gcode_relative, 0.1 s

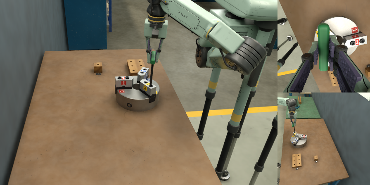R 506 70 1069, 0 0 -100, 97 -26 0, 17. Base. Camera 745 1013 1544, -16 -82 -55, -99 16 5

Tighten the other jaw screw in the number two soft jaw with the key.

G91 G1 X0.1 Y-0.1 Z-2.2 A0.0 B0.0 C2.3 S0.0
